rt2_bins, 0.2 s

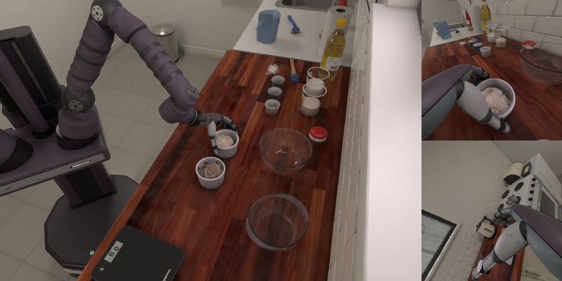R 436 -23 392, 40 92 -5, 90 -40 -18, 114, tips 15 -24 137, 21 109 141, 4 109 141, -13 110 136, -28 111 118. L 398 641 44, 43 26 -86, 51 -86 -1, 107, tips 15 16 140, 21 -104 141, 4 -107 140, -12 -106 136, -28 -108 120. Camera 1065 332 837, -64 24 -73, 40 91 -5

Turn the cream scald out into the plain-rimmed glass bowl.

0 128 128 128 128 128 128 0 128 128 128 128 128 128 128 128 128 128 128 128 128 128 128 129 128 127 128 128 128 9 128 132 127 128 127 128 128 128 128 128 128 128 128 128 128
